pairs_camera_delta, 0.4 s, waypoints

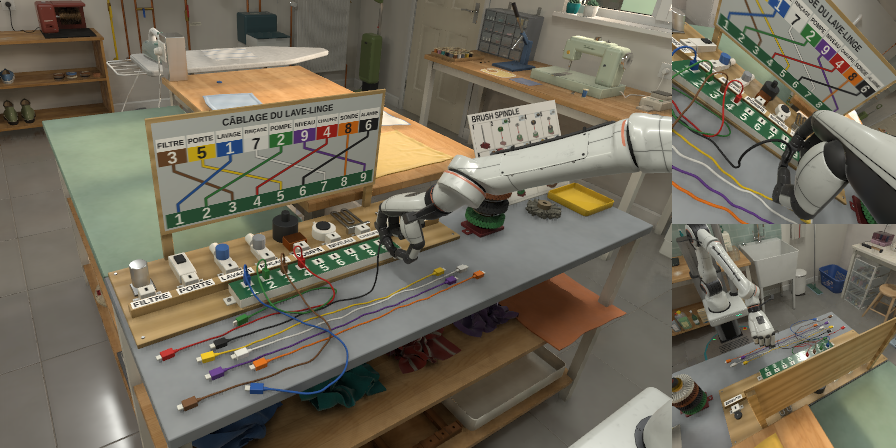R 134 69 1138, -6 82 58, -53 -51 67, 1, tips 22 50 154, 26 81 157, 9 64 89, -14 61 80, -31 59 72. Base. Camera 727, 6 -86 -51

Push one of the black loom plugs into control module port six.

position x=-83 y=-23 z=+30 rotation rx=-8.7 ry=-6.9 rz=+10.5 grip=-1 thumb thumb_x=+5 thumb_y=+23 thumb_z=-13 index index_x=+5 index_y=-23 index_z=-14 middle middle_x=+0 middle_y=+0 middle_z=+0 ring ring_x=+0 ring_y=+0 ring_z=+0 little little_x=+0 little_y=+0 little_z=+0 | base forward=+0 left=+0 turn_left=+0.0
